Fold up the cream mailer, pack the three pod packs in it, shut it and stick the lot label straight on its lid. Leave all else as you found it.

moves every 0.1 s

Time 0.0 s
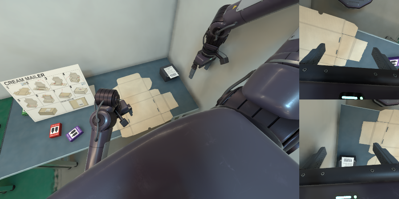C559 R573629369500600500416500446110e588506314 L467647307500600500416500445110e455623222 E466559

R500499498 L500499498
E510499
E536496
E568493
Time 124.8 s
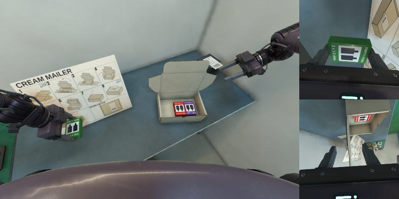C556 R592606357418557496504499400060e614538287 L427626299525597507473500596084e373544229 E500556

L562496519500506500500
L562496519500506499500
L563497519501506499500e516527577
L563497519501505499500e526515578
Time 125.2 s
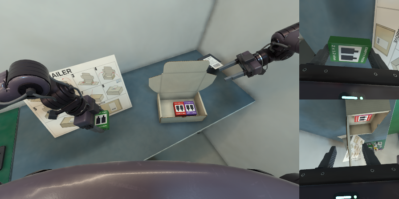C556 R592605357418557496504499400060e614537287 L455624307526597505482500598084e375557260 E500556

L563496519500505500500e533501575
L562497519500506500500e541488570
L562499520501505500500e546476563
L561501521501504499500e550474553
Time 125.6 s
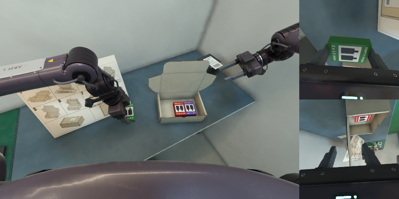C556 R592606356418557496504499400060e614537286 L483624316525597503489500599084e393552291 E500556

L559503523500504499500e555485544
L559505525500504499500e558496538
L559506525
L559505525501502499500
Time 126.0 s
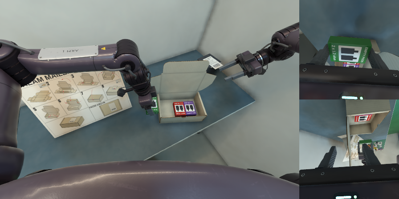C556 R592606356418557496504499400060e614537286 L510627328525597501494501600084e418548308 E500556

L559508525501503499500
L549512519
L531522508
L514531501
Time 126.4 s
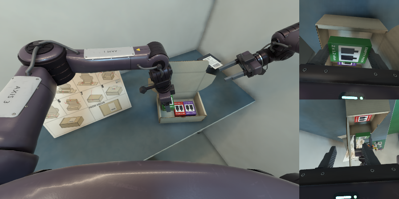C556 R592606356418557496504499400060e613537286 L528635334525597501496500600084e439552313 E500556

L503537499500501499500
L498538499
L498535499
L502526499
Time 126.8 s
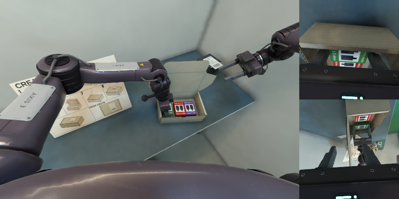C556 R592606356418557496504499400060e614537286 L529651334525597500497500600084e443561313 E500556

L508514499
L508505499
L504501498
hold
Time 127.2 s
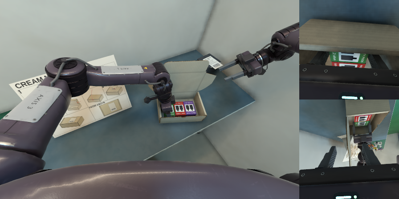C556 R592606356418557496504499400060e614537286 L531654334526597501497500600084e446563313 E500556

hold
hold
hold
L499500499500500500515
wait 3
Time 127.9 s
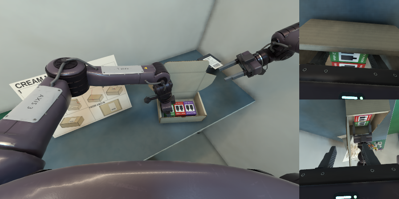C556 R592606356418557496504499400060e614537286 L531654334525597501497500600091e446563313 E500556

hold
L499499499
L499496499
L499485499
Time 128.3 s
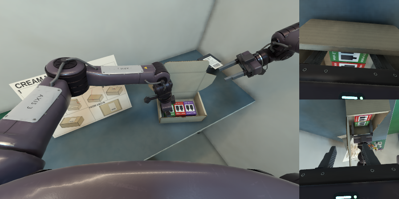C556 R592606356418557496504499400060e614537286 L531653334525597500497500600099e446563312 E500556

L499471499
L496456499
L491445499501500500500
Re497502503 L474445500508504499500e469469499
